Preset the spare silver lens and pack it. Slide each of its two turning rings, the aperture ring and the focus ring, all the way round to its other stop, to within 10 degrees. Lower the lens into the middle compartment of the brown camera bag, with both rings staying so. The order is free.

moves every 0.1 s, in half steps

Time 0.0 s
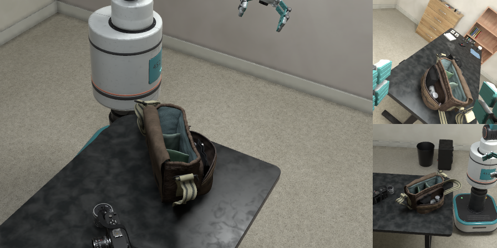C539 R571704637475537411405471515120e492617720

R498498499500500500460
R494500495501504494460
R488504488501510485460
R481506480500518473460
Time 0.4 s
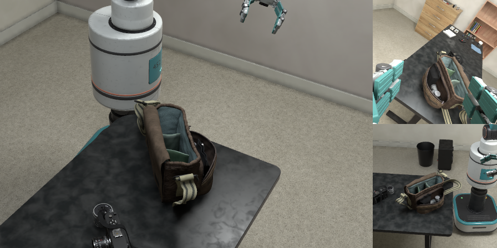C539 R569705635473540412404479520086e492617720

R475510473499524464460
R470514466498530457460
R466516464498536453460
R467516462496540452460
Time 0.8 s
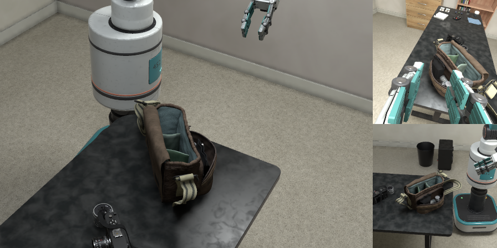C539 R563708628467549419410511543034e491617717

R467516462496540454476
R467516462496542454500
R466514464495542455500
R468514465492544456500
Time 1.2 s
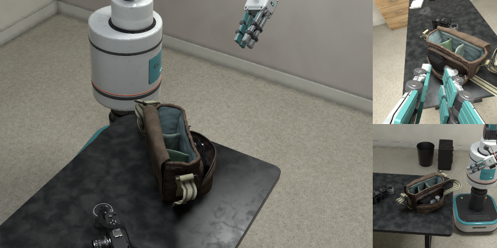C539 R557712619461559429437540567020e491617713

R469514463492546456500
R469516463491546458500
R468516465490546460500
R468514465490548460500
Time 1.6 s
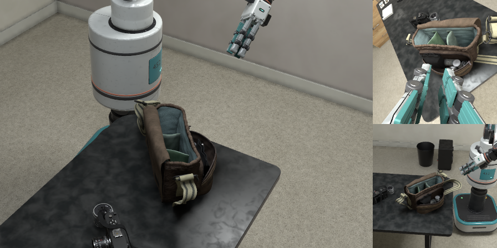C539 R550717611458568440480558579020e491618709

R468514465491548463500
R470514466490550464500
R470514466490550464500
R470514466490550466500
